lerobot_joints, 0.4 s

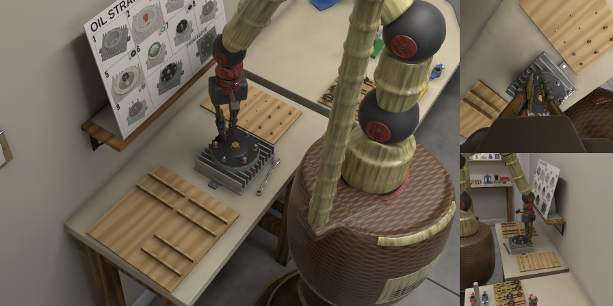R joints -31 1 44 111 -1 25 47, 377 203 92, 0 -1 -100, -25 -97 1, 14. Torso joints 262. Camera -602 755 1329, 56 -32 -77, -47 -88 3
{"j1.pos": -31.0, "j2.pos": 0.5, "j3.pos": 43.5, "j4.pos": 111.2, "j5.pos": -1.3, "j6.pos": 24.5, "j7.pos": 46.7, "grip.pos": 11, "t1.pos": 262.4}

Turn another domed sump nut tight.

{"j1.pos": -27.0, "j2.pos": 2.0, "j3.pos": 43.1, "j4.pos": 109.5, "j5.pos": 0.3, "j6.pos": 25.0, "j7.pos": 41.3, "grip.pos": 10, "t1.pos": 262.3}
